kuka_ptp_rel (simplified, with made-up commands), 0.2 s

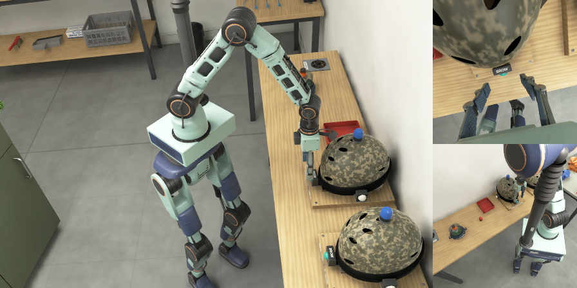R joints -32 32 -2 116 2 32 -17, 407 219 120, 0 0 -100, 71 -70 0, 81. Torso joints 439. Base. Camera 1051 -683 1290, -58 45 -68, 69 71 -12

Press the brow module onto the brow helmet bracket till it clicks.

PTP_REL {A1 0.67, A2 -5.79, A3 -0.34, A4 4.69, A5 -0.09, A6 1.13, A7 -0.98}
GRIP(80.5)
